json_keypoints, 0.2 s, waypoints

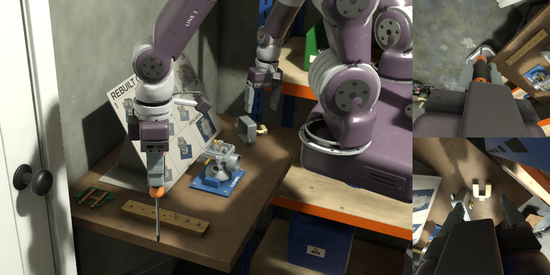R 474 -338 90, 4 5 -100, -57 -82 -6, 77. L 321 390 281, -1 0 -100, 61 -79 0, 32. Base. Camera -231 1104 852, 46 -74 -48, -84 -54 3
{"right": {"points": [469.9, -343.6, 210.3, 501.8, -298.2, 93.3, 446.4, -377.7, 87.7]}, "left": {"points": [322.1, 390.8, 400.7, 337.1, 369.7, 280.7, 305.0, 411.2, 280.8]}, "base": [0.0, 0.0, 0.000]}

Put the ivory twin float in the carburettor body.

{"right": {"points": [462.4, -343.9, 211.5, 486.0, -277.0, 99.6, 457.8, -384.9, 85.6]}, "left": {"points": [321.7, 390.6, 400.8, 333.9, 373.3, 280.8, 307.5, 407.4, 280.9]}, "base": [0.0, 0.1, 0.000]}
